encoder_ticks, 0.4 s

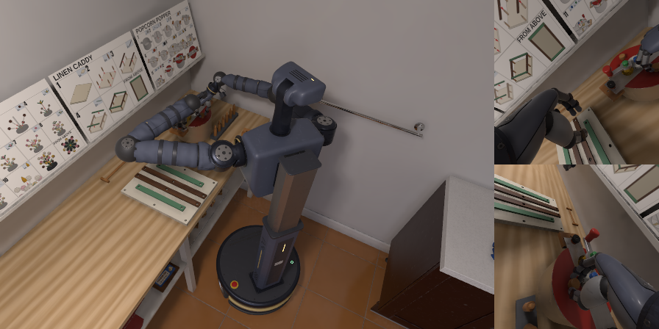R joints 85 -5 -88 43 111 -61 -48, 609 143 1006, 1 0 -100, 2 100 0, 15, tips 16 34 123, 24 64 125, 6 65 124, -10 42 56, -22 41 51. L joints 120 74 -103 139 70 -100 95, 410 315 1124, 0 0 -100, -82 -57 0, 34, tips 15 -22 125, 24 -71 125, 6 -72 125, -10 -40 66, -21 -39 59. Torso joints 740. Base. Camera -671 490 2090, 59 -30 -75, -38 -92 7
3017,1995,1046,2539,3314,1355,1497,15,16,34,123,24,64,125,6,65,124,-10,42,56,-22,41,51,3410,2891,877,3630,2846,916,3130,34,15,-22,125,24,-71,125,6,-72,125,-10,-40,66,-21,-39,59,740,0,0,2048

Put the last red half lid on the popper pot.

3015,2007,1044,2561,3310,1361,1505,0,17,53,116,22,54,121,6,55,120,-10,42,56,-21,41,52,3410,2891,877,3631,2846,916,3130,33,15,-23,125,24,-71,125,6,-71,125,-10,-40,66,-21,-39,59,740,0,0,2048
